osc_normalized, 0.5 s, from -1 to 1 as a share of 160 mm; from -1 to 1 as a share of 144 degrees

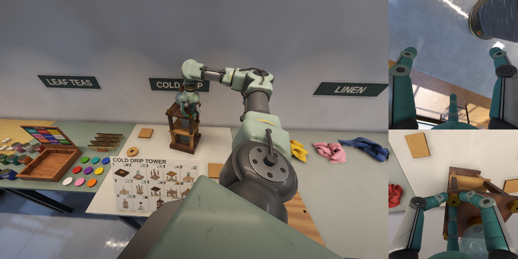R 407 -553 335, 0 0 -100, 99 -13 0, 24, tips 0 -20 147, 18 11 147, -17 8 146. L 96 538 450, 0 0 -100, 0 -100 0, 142, tips 0 82 147, 71 -41 147, -71 -41 147. Base. Head -57 43. Camera 70 -70 775, 40 -61 -69, -84 -55 0

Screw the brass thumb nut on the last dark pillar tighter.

[0.002, 0.001, -0.002, 0.002, 0.001, -0.186, 0.51, 0.000, -0.033, 0.001, 0.027, 0.014, 0.001, -0.029, 0.019, 0.003, 0.000, 0.000, 0.000, 0.000, 0.000, 0.000, -1.00, 0.000, 0.000, 0.000, 0.000, 0.000, 0.000, 0.000, 0.000, 0.000, 0.000, 0.000, 0.000, 0.000, 0.000]
